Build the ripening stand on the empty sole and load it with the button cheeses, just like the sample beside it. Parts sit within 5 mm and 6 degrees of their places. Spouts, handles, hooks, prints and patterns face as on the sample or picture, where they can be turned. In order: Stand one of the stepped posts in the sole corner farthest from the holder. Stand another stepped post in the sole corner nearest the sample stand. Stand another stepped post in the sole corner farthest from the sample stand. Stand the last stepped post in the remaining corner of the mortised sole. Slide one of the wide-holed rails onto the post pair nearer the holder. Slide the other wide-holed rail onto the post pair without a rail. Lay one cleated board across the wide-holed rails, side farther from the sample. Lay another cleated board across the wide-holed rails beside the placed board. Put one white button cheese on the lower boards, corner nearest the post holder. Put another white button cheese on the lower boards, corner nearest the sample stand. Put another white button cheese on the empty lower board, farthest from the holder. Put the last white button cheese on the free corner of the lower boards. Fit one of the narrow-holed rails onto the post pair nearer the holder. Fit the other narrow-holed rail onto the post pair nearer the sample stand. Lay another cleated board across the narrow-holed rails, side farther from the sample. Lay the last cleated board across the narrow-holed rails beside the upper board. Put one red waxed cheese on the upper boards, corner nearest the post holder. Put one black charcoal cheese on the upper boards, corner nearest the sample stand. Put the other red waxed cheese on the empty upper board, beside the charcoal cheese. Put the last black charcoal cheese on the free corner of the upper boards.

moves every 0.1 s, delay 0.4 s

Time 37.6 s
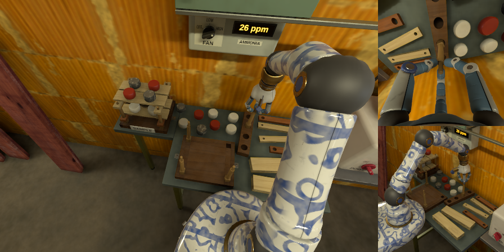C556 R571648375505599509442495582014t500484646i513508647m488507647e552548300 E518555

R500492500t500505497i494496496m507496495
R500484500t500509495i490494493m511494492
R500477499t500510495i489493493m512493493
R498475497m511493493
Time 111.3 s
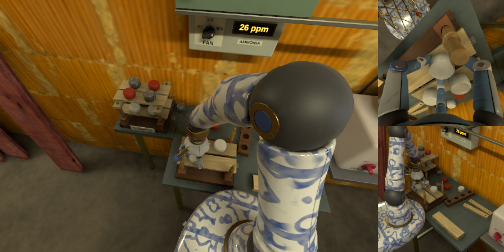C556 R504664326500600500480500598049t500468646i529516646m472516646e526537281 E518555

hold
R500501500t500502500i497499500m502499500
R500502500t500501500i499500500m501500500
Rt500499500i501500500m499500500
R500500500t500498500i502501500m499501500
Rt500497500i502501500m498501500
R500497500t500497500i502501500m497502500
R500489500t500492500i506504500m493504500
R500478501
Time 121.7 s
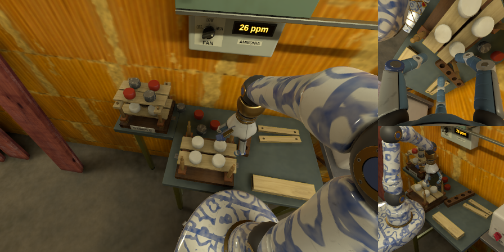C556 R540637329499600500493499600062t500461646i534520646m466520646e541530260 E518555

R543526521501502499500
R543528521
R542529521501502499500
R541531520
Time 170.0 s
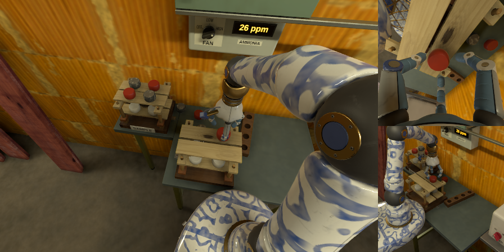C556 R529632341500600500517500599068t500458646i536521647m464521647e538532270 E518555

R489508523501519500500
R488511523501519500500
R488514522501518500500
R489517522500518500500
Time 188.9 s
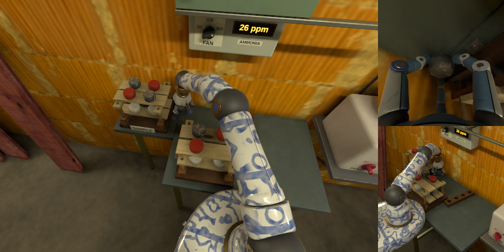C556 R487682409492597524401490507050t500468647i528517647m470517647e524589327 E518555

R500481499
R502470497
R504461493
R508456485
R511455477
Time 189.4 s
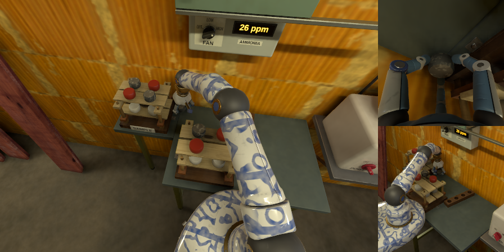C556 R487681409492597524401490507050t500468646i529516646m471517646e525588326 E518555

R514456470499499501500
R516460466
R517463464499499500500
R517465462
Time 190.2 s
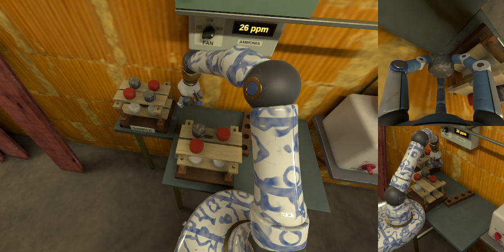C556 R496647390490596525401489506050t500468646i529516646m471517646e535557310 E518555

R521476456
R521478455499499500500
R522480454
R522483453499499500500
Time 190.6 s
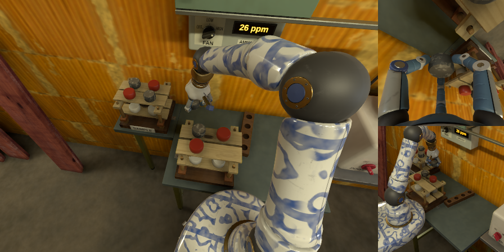C556 R503636375490596525401488505050t500468646i529516646m471517646e541542292 E518555

R522487452
R523491451499498500500
R523499452
R522508455
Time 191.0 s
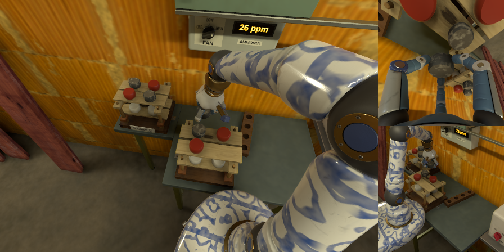C556 R513626353490596525401489503050t500468646i529516646m471517646e542532270 E518555

R518521462498499500500
R513530471
R508530484
R504526492500500499500
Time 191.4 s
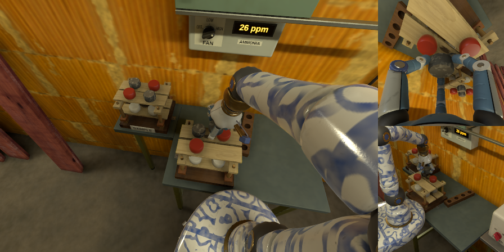C556 R522624333489596525401489501050t500468646i529516646m471517646e536529246 E518555

R501519497
R500512499
R500506500
hold
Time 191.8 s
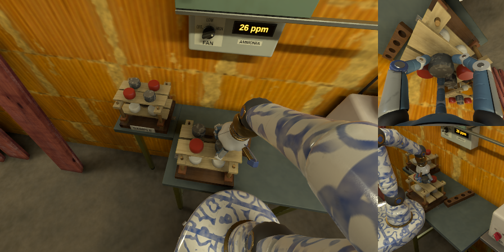C556 R527634323489597524401488500050t500468646i529516646m471517646e535529240 E518555

hold
R500501500
hold
hold
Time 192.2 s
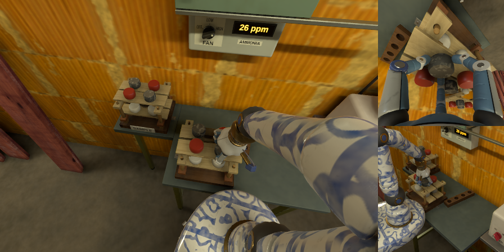C556 R527640322490597524401489500050t500468646i528516646m471517646e536529244 E518555

hold
R500501500t500502499i498498499m503498499
R500502500t500501500i500500501m501500500
Rt500499500i501500500m499500500
R500500500t500498500i501501500m499501500
Rt500497500i503501500m498501500
R500498500t500497500i503502500m498502500
R500490500t500492500i508504500m493504500
R501482501t500488500i511506500m490506500
R506478502499500500500t500490500
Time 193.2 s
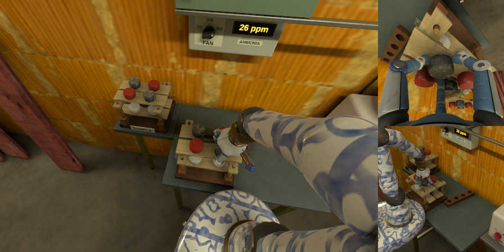C556 R527641322490597524401489500052t500466646i529517646m469517647e536529244 E518555

R514476504497500499500t500494500
R527477508494500498500
R538480511492500497500
R544484513491500496500
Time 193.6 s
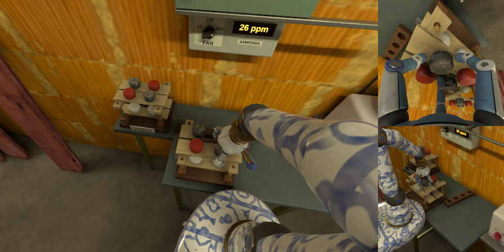C556 R527638322490597524401489500064t500460646i534520646m465520647e535529241 E518555

R546488513491501495500
R545493512491501495500
R541498511491501496500
R529503508494500497500
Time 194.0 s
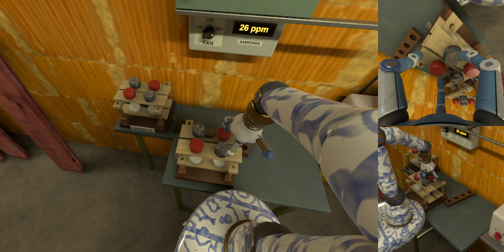C556 R538627324492598516400492501079t500452646i541523646m458524647e536529242 E518555

R517506505497500498500
R507505502499500498500
R503503501
hold
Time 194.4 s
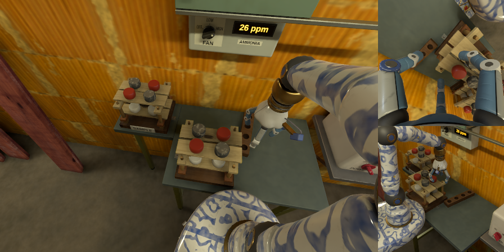C556 R555624328497600505400497503080t500452646i541523646m458524647e542529254 E518555

R500500500500500500500
hold
hold
hold
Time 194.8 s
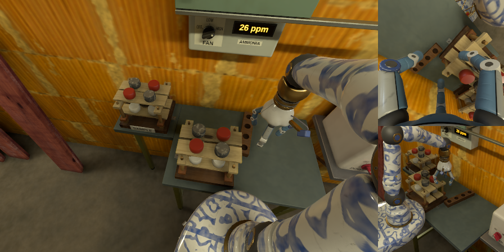C556 R562626330500600500400500503080t500452646i541523646m458524647e544529258 E518555

hold
hold
hold
hold
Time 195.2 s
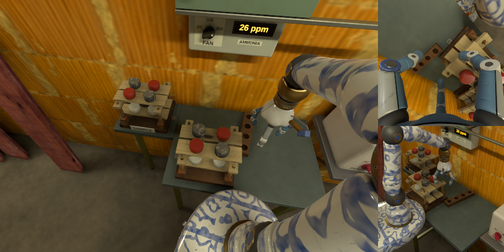C556 R562626330500600500400500503080t500452646i541523646m458524647e544530258 E518555

hold
hold
hold
hold
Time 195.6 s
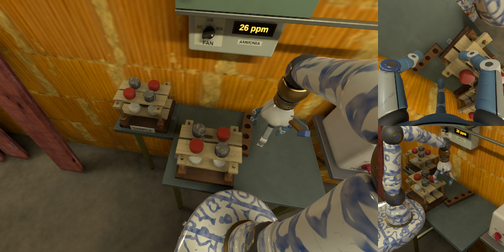C556 R562626330500600500400500503080t500452646i541523646m458524647e544530258 E518555

done
